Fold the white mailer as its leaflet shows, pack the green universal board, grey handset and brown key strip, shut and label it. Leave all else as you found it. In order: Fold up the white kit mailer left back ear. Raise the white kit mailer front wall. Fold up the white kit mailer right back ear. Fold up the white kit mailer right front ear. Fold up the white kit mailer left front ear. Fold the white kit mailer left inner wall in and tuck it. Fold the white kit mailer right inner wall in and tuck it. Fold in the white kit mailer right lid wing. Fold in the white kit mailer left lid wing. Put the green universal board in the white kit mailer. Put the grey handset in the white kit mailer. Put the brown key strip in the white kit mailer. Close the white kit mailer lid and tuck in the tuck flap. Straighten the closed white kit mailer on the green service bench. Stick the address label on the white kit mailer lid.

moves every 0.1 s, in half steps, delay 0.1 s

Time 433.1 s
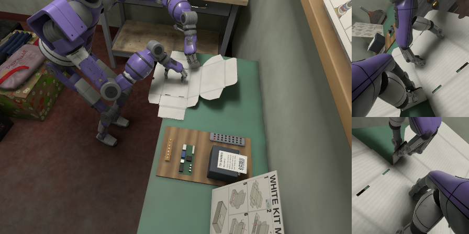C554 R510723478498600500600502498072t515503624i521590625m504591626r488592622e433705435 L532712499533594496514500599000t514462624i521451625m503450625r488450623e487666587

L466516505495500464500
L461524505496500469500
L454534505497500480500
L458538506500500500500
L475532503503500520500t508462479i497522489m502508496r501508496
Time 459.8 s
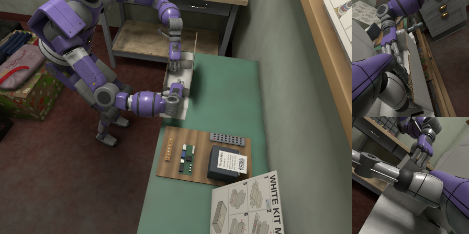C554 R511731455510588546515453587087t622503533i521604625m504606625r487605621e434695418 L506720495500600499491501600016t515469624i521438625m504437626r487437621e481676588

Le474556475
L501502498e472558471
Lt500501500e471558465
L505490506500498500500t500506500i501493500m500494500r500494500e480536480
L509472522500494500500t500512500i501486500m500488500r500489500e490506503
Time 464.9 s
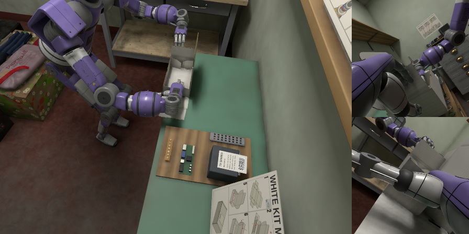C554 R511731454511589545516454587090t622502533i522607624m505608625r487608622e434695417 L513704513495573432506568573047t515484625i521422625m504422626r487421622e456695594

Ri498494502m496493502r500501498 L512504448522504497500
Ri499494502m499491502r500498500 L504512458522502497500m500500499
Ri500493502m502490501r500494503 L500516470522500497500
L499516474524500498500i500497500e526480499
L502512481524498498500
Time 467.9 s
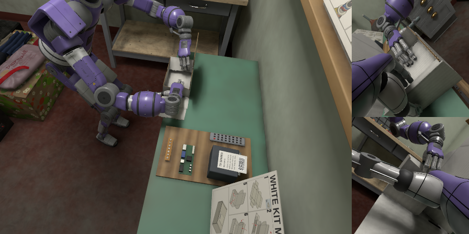C554 R512731455511588545516453587088t622502533i521605624m502606625r487605622e434695418 L524717497524596490517506598047t515484625i521422626m504422625r487421622e478687583

L511512496508498489500i500502499
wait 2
L503502500
Li501501500
L503504500t500497500i501500500m500503500r500503500
L502508504t500495500m500505500r500505500
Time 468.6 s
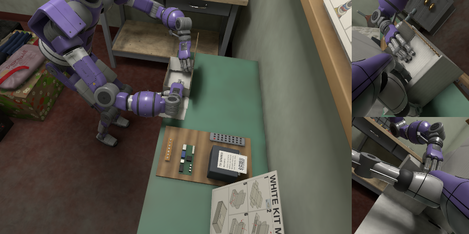C554 R512731455511588545516453587088t622502533i521605624m502606625r487605622e434695418 L526719496530595494516501599046t515484625i521423625m504422625r487421622e478687582

L504514508r500505500
L504514508503500500500t500495500i499500500m500505500r500505500
L502512507t500496500m500499500r500505500
L502508507497500500500t500496500m500499500r500505500
L504502508492502501500t500496500r500505500
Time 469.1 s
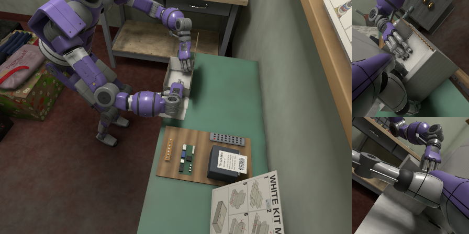C554 R512731455511588545516453587088t622502533i521605624m502606625r487605622e434695418 L526721498531595495516500599038t515477625i521422625m504426625r487429622e477687583

L504500508488504503500t500496500r500501500
L503498510485506504500t500495500
L504496511480506503500t500495500r500500499
L504494511478506503500t500496500
L503496510479506504500t500496500
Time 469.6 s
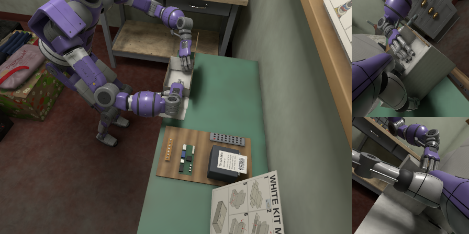C554 R512731455511588545516453587088t622502533i521605624m502606625r487605622e434695418 L526720500528594480520514597032t515470625i520422625m504425625r487429622e474687587

L504496508482506504500t500496500r500501500
L504496505486504502500t500496500r500501500
L503496502494502501500t500496500
L502498497508498499500t499496500
L501500496520494497500t499499499r500501500
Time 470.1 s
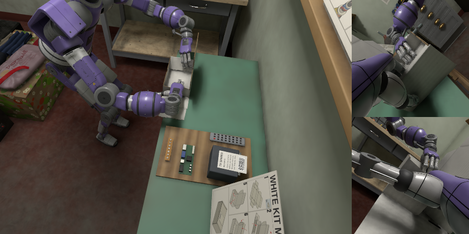C554 R512731455511588545516453587088t622502533i521605624m502606625r487605622e434695418 L527719501525592469524525594028t516465625i520422625m504424625r487428622e471688589

L501500496t501486494i500509499m500505498r501502499
L501500498506496499500t503472487i500517497m500509497r501503499
Lt505464481i500522495m500512497r501505499
L501498496500500500500t505468483i500516496
Ri500501500m502501500r500503499 Lt505471484i500512497m500506499r500504499
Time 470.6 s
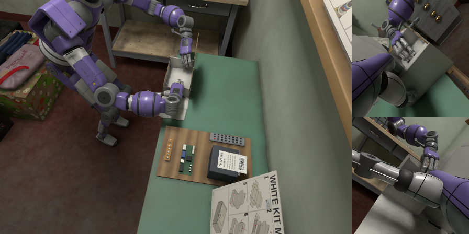C554 R512731454511588546516453587087t622502532i521604625m503606625r487605622e434695417 L527719502528594478520516597005t516454621i521435623m504434623r488432621e473686589

Ri500498501m503502501r500505499 Lt504473485m500505499r500504499
Ri500496502m504502501r500506498 Li499511497m500505499
L499498492494502501500t504472484i499512496m500506498
Rm502497501r501501499 L499498492483506502500
Ri500493502m499495500r501496501 L499496492474510505500t505471484
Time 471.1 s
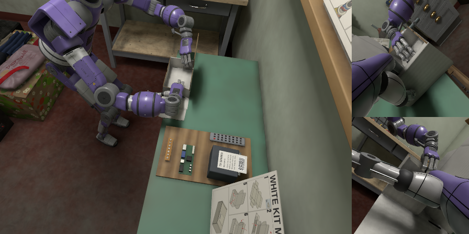C554 R512731454511588545516453587090t622502532i521605624m506609625r487611620e434695417 L527719502527593477521518596004t515454622i520436623m504435623r488434620e473686589

L499496494465512506500m501506498
L501494498466510505500
L500494500475506503500t505472484i500512496
L500494500m500507497r500504499
L500496497501500498500
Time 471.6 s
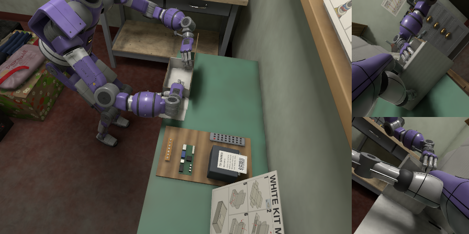C554 R512731454511588546516453587088t622502532i521605624m505607625r488607621e434695417 L527719501521587455527539588005t516455622i520435623m505435624r488433621e469691588

L501496496507498498500
hold
L500496497
hold
hold
L499496494508496499500e507486508
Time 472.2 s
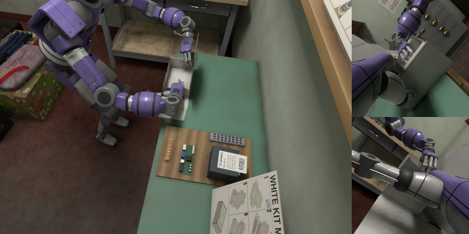C554 R512731454510588546516453587088t622502532i521605624m505607625r488607621e434695417 L527719502522589459526535590005t516454622i521435624m504435624r488433621e470690589

L498496493520492497500t504473485m500508496r500505499
L499496492524492495500
L499498492522492497500t504472485i500513496m500509496
L499498494506498499500
L500498500486504502500t504471484r500504499
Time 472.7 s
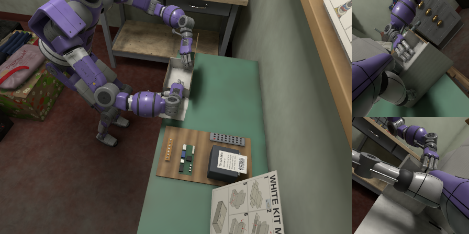C554 R512731454510588546516453587088t622502532i521604625m505607625r488607621e435695418 L527719501526593475522520596004t516455622i521436623m504436623r488435621e473686589

L502498501475508503500t504470483
L503498502475508503500
L503498500483504502500m501509496r501505498
hold
hold
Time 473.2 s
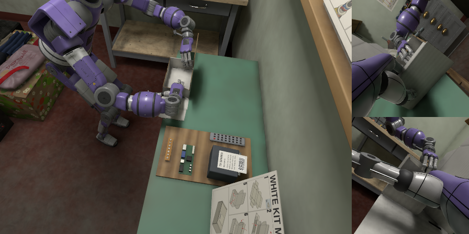C554 R512731454510588546516453587088t622502532i521604625m505607625r488607621e434695417 L527719502523589461526533591004t516454623i521435624m504435624r488434621e471688589

L499496494507496498500t503471484i499513496m500510495
L499496494517494498500
L499496492522492497500
L499498492520492497500
L498498496503498500500
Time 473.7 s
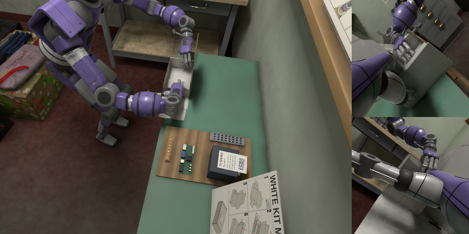C554 R512731454510588546516453587088t622502532i521604625m505607625r488607621e435695418 L527719501526592472523523595004t516455623i521436624m504436623r488435621e473686590

L500500500485504504500
L503500502475508503500
L503498502475508503500
L503498500483504502500
hold
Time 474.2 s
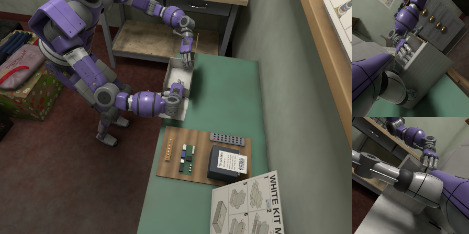C554 R512731454510588546516453587088t622502532i521604625m505607625r488607621e435695417 L527719501523590463526531591004t516455623i521436624m504436623r488435621e471688590

hold
L498496496501500488500t503475487i500510497
L496496495507498478500t502482492i500506498m500507496r500504499
L496496495510498470500t501487494i500503499m500506497r500503499
L496496495511498468500t500489496i500501500m500505498
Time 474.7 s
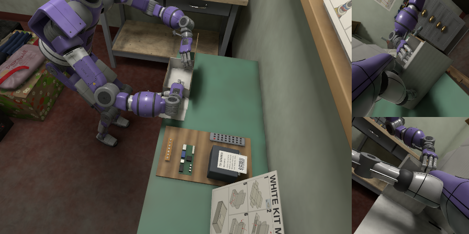C554 R512731454510588546516453587088t622502532i521604625m505607625r488607621e435695417 L527719501529588463528529592005t516455623i521436624m504436623r488435621e470687591

L496498495513498467500t499490496i499500500m500503498e493486520
L496498495513496467500t499491497i500499500m500502499r500501499
L496498495513496467500t498492497i500499500m500501499
L496498495513498467500i500499500m500501500
L495500494514498465500i500502500m500502500
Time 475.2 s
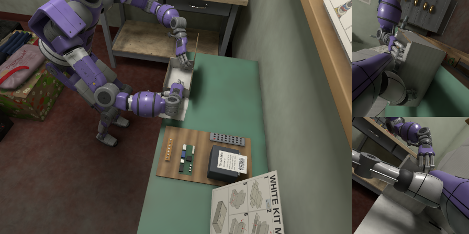C554 R512731454510588546516453587088t622502532i521604625m505607625r488607621e435695417 L527718501554580474531510595006t517456624i521434624m504436623r488436620e468685595

L496500495513498467500m500501500r500498501
L496502495513498467500
L498502493511498468500i500501500
L498500493512498471500
L498502496510498477500t498492497i500502499m500500501
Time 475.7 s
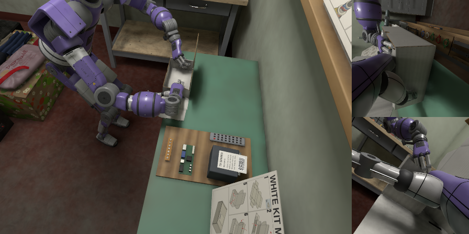C554 R512731454510588546516453587088t622502532i521604625m505607625r488607621e435695417 L527718501575564484529490595007t517457624i521434625m504436623r488434621e464688595

L500510497505500486500i500502499
L500518497t497492497
L500522500
L500526500
L500532500i500501500
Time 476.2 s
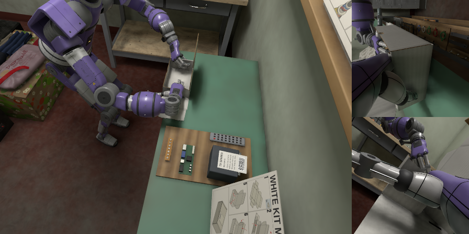C554 R511731454510588546517453587088t622502532i521604625m505607625r488607621e435695418 L527718500581558487527484595008t516458624i521434624m504436624r488434621e463691594

L502536501502502494500t500489496
L503540502t501488496
L503544502
L503548502
L503550502
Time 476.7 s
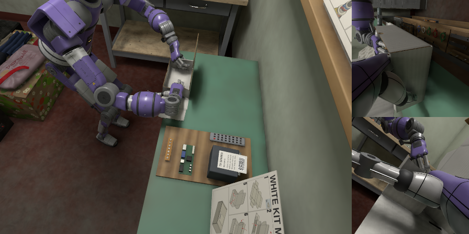C554 R511731454510588545517453587088t622502532i520604625m505607625r488607621e435694418 L526718500580559488526485595010t514460625i521435624m504436624r488434621e463691593

hold
hold
L506546505
hold
hold
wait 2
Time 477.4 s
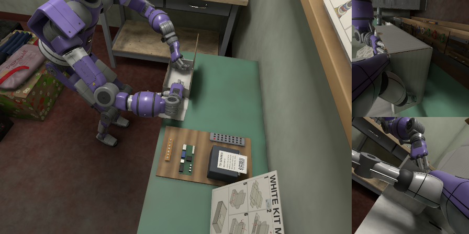C554 R511731454510588545517453587088t622502532i520604625m505607625r488607621e435695418 L526719500578561489526485595011t513461625i521435624m504436624r488434621e463691592

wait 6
L506528502
L506512499t503491497i500501500r500501500
L504492495t503500499i500502501m500502501r500502501
L503476492t501506499i500503501r500503501
L502478494t500507500m500502501
Lt499505499i500504500
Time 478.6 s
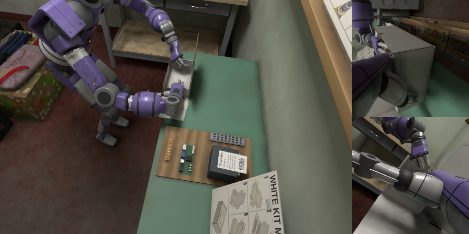C554 R512731454510588546516453587088t622502532i521604625m505607625r488607621e434695417 L526717499580559488527483595013t516464625i521435626m504437625r488436622e464691592

Lt499503499i500505499
L503502500t499501500
L503504500t500498500i500504499m500503500r500503500
L503514502t500496501i500503500m500505500r500506500
L503524502t500495500i500502500m500505500
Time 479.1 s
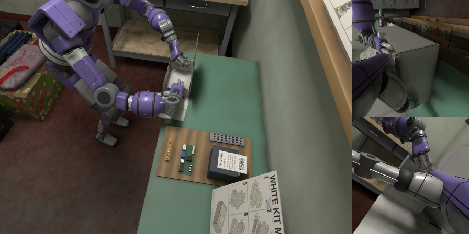C554 R512731454510588546516453587088t622502532i521604625m505607625r488607621e434695417 L526715499582556487527483595017t515469624i521437626m504439626r488438622e463691593

L502520501t500495500m500506500r500506500
L502510501m500501499r500506500
Lt502485495i500511497m500504498r500504500
Lt504472487i499518493m501508495
Lt505463480i499523490m501512494
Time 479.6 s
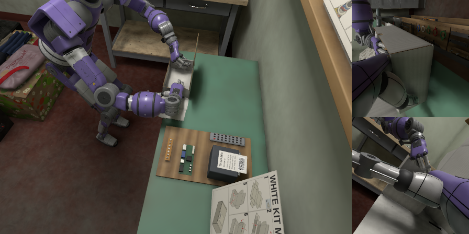C554 R511731454510588546516453587088t622502532i521604625m505607625r488607621e434695417 L527718499582556487527483595009t515465625i521439626m504443625r488447622e463692593

L500506500500502500500i499519491
Li498519491
hold
Lt503468483i495518492m500509496
Lt501474488i494514494m500506497
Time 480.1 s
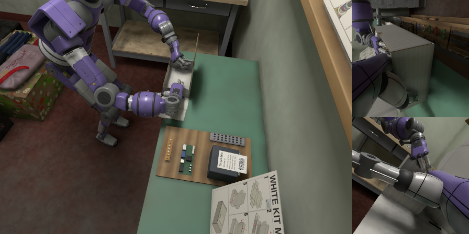C554 R512731454510588546516453587088t622502532i521604625m505607625r488607621e434695417 L527717499582555487527483595003t517462624i526442625m504446624r488447622e463691593

Lt500479491i495512495m500505498
L498508499t501482493i499510497m501505498r500503498
L498510499t501485494i499509497m501504498
L498512499t501486495i500507498
L500514500t501487496m500503499r500501500
L500518500t501487496i500506498
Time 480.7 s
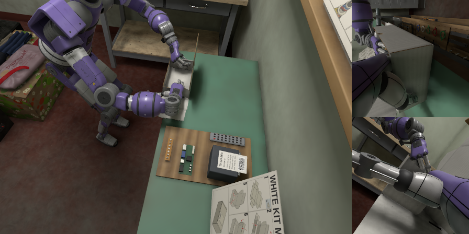C554 R511731454510588546516453587088t622502532i521604625m505607625r488607621e434695417 L527718499582556487527483595005t515463624i521442625m504445624r488448621e463692593

L500522500t501487496i500505498m500502499
L500528500t502488496
L500534500i500505498
L502538501
L502542501
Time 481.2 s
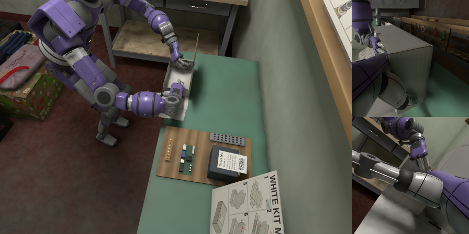C554 R511731454510588545517453587088t622502532i521604625m505607625r488607621e435695418 L526719499581557487527484595006t514465624i521443624m504446624r488449621e463692592

L500544503
L502546504t503487496
hold
hold
hold
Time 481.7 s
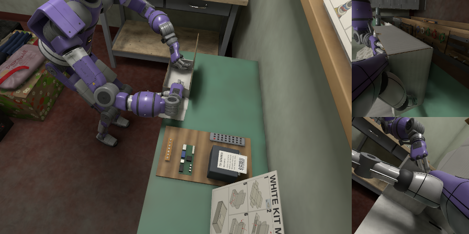C554 R511731454510588545517453587088t622502532i520604624m505607625r488607621e435695418 L526720499579560488526484595006t513466624i521444624m504447624r488449621e463692592

hold
L505530504i500503499
L504518505t503488496i500502499
L505506504t503488497i500502500
L503498502t503489497m500500501
L503498502
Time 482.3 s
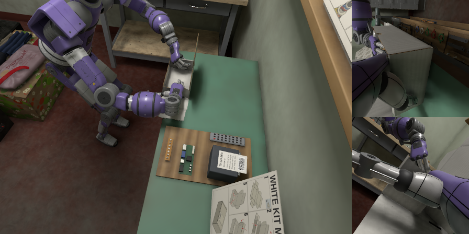C554 R511731454510588546516453587088t622502532i521604624m505607625r488607621e435695417 L526719499579560489526483595006t514466624i521443625m504446624r488449621e464692592

L502500501t500491497m500501499
hold
L502502501t498492498m500502499
hold
Lt497493497
Lt497493497
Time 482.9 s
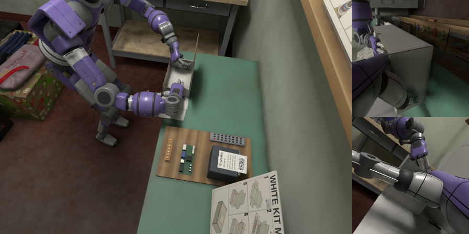C554 R511731454510588546516453587088t622502532i521604624m505607625r488607621e434695417 L526718499581557488526483595006t516464625i521442625m504445625r488449621e463692592

L502506501t496494498m500501499
L502510501t497495499i500503499e489504504
L502514501i500502499
L502518504
L502522504r500499500
L502528504
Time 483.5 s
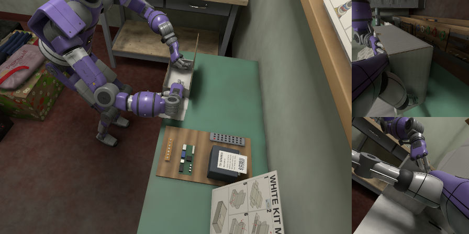C554 R511731454510588546516453587088t622502532i521604625m505607625r488607621e435695418 L526719499581557488526483595007t515466625i521443625m504446624r488449621e462693592

L502532504t501494499i500501500m500499501
L504538505
L504542505t502493498
L504544505
hold
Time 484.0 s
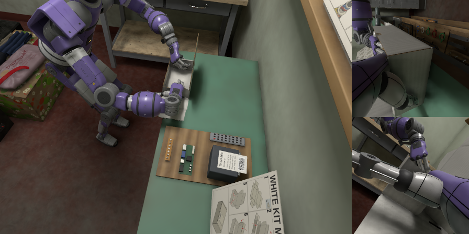C554 R511731454510588545517453587088t622502532i520604624m505607625r488607621e435695418 L526720499580559488526484595008t514467625i521443625m504445625r488448621e463693591

L505542506
Lt502492498
hold
hold
L505524506t502490497i499501499m500501499
L507508508i499502499
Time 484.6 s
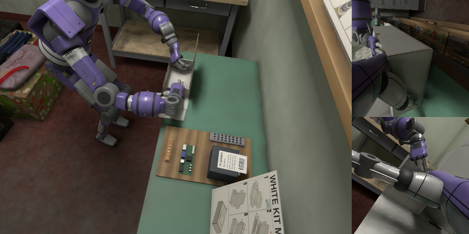C554 R511731454510588545517453587088t622502532i520604624m505607625r488607621e435695418 L526720498578561489526484595009t514468625i521443625m504445625r488448621e463693591

L512498504t502490497
L516492502
L520492500t499493498m500501500
L521496499
L516498499t497495499i500504499m500502499r500501500
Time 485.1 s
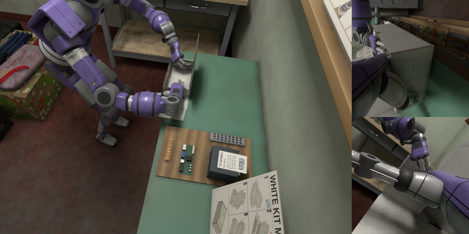C554 R512731454511588545517453587089t622502532i520605624m504607625r488607621e434695418 L528718499581558488526482595006t517464624i521442625m504444625r488447622e464692591

hold
L506500499
hold
Lt496495498
L506502499498506499500t496496498
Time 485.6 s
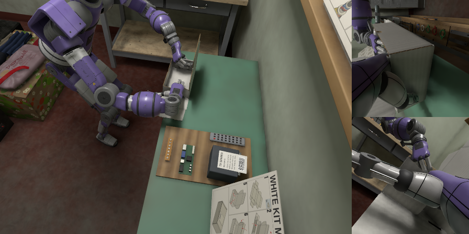C554 R512731454511588545517453587089t622502532i519605624m504607625r488607621e434695418 L529718499581557487527483595006t517464624i521442625m504444625r487447622e464692592

L506504502498510499500i500503499
L506508502t497496499
L506512502i500502499
L506516502
L506520502
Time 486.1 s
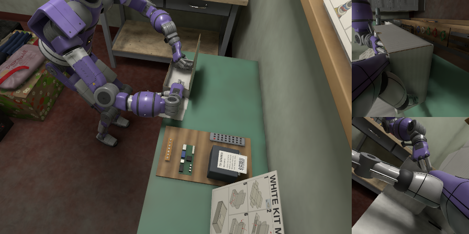C554 R512731454511588545517453587089t622502532i519605624m504607625r488607621e434695418 L529718498581557484530483594007t515465625i521443625m504445624r488448622e465690592

L506524502m501500500
L505528504t501494499i500501500
L505532504
L506534505t502494498
hold
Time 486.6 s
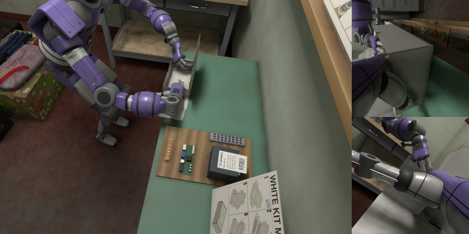C554 R512731454511589545517453587089t622502532i520605624m504607625r488607621e435695418 L529719498580558485530484594008t514467625i521443625m505445624r488448622e465690592

L506532505
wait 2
Lt502488497i500503499m499501500
L506532505t503480494i500508497m500503499r500501499
L506534505t504475491i499511496m500505498r500502499
L506536505
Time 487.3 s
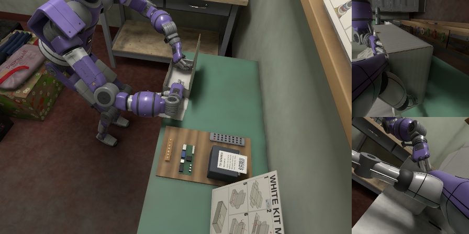C554 R512731454511588545517453587089t622502532i520605624m504607625r488607621e435695418 L529720498579560485530484594006t514466625i521444625m504446624r488449621e466690592

L506538505t503475490
L506542505m500504498r500502499
hold
L506542505
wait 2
R497516500i502498501m500499501r499500500 Lt504479493i500507497m500503499r501501500
R497512500m499498501 Lt503482494i500506498m500502499
R500508500 Lt503484495i501505498
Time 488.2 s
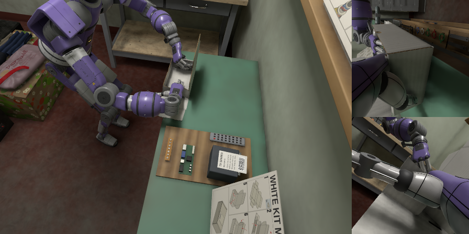C554 R511731454511589545517454587089t622502532i520605624m504607625r488607621e434695418 L529720498579560486529484594005t513465624i520445624m504447624r487450621e466691591

R502506501i502499501m500497501 Lt503485496i501504499m500501500r500501500
Rm501497501 L506542505t503486496i500503499r499500500
Ri502500500m502496500 Lt503487496
Lr500499500
Li500503499
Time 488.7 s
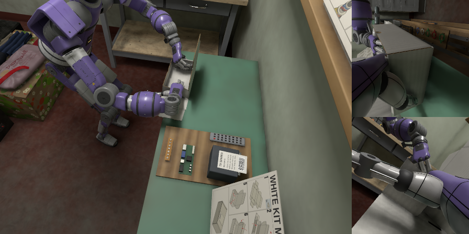C554 R511731454510589545517454587088t622502532i522605625m504606625r487607621e434695417 L529720498578560485530484594006t513466625i520444625m504447624r487450621e466690591

Lt503488497
Li500502499
L508538506m501500500
L508526506
L508512506500506487500
L506504505506512485500
L506498505515518484500
L505498504521522486500
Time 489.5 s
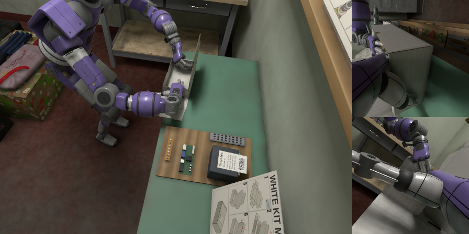C554 R511731454510589545517454587088t622502532i522605625m505606625r487607621e434695417 L529719498579560486531480593006t515465625i521443625m505446625r488449621e467689592

L503500502521524489500t498491497i500505499
Ri498502499m498500501 L502506501514518491500
Rm498499501 L500512503
Ri498502499m498498501 L500520503
Ri498502499 L500526503t495490496i500504498
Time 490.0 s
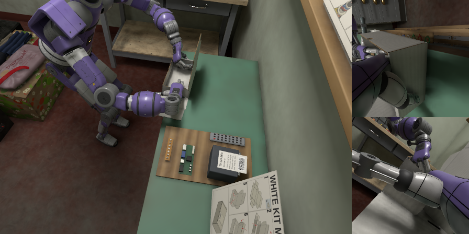C554 R511731454510589545516454587089t622502532i521606624m504607625r487607621e434695417 L530719499581557486540465585006t518466625i521442625m505447625r488449621e471686591

Ri499502499 L502530504t498489497
Ri501502499m501497501r499500500 L502534504
L502538504
L502540504
Lt500487496
